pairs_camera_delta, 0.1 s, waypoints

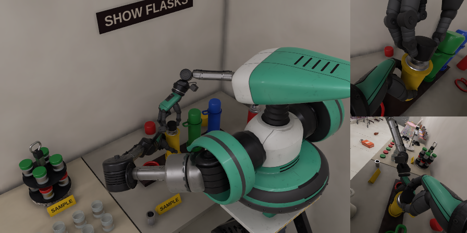R -15 36 1457, 13 91 39, -90 27 -33, 36, tips 15 20 124, 24 71 126, 6 71 125, -10 43 56, -22 41 51. L -11 134 1530, 71 41 57, 30 56 -77, 52, tips 15 -12 125, 24 -78 125, 6 -80 125, -10 -40 58, -21 -40 52. Base. Camera 1116, -3 -80 -60

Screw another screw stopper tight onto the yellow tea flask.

R: position x=+0 y=+3 z=+1 rotation rx=+0.2 ry=-1.0 rz=-0.7 grip=+2 thumb thumb_x=+0 thumb_y=-1 thumb_z=+0 index index_x=+0 index_y=+2 index_z=+0 middle middle_x=+0 middle_y=+1 middle_z=+0 ring ring_x=+0 ring_y=+0 ring_z=+0 little little_x=+0 little_y=+0 little_z=+0 | L: position x=-1 y=+0 z=-1 rotation rx=+0.0 ry=+0.4 rz=+0.1 grip=-14 thumb thumb_x=+3 thumb_y=-35 thumb_z=-8 index index_x=-2 index_y=+20 index_z=-4 middle middle_x=-1 middle_y=+19 middle_z=-5 ring ring_x=+0 ring_y=+0 ring_z=+0 little little_x=+0 little_y=+0 little_z=+0 | base forward=+0 left=+0 turn_left=+0.0
